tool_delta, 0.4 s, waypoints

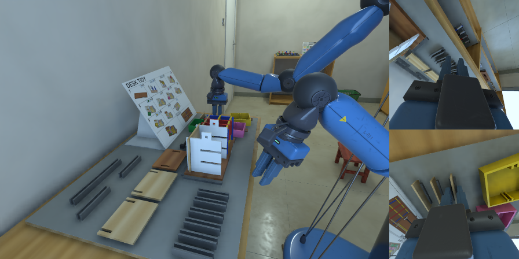R 102 412 1049, 0 100 0, 95 0 -30, 16. L 152 327 431, -33 94 10, 42 24 -88, 18. Base. Camera 1267, -1 42 91, 100 4 0

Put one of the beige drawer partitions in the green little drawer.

R500500500500500500484 L500500500 B500500500
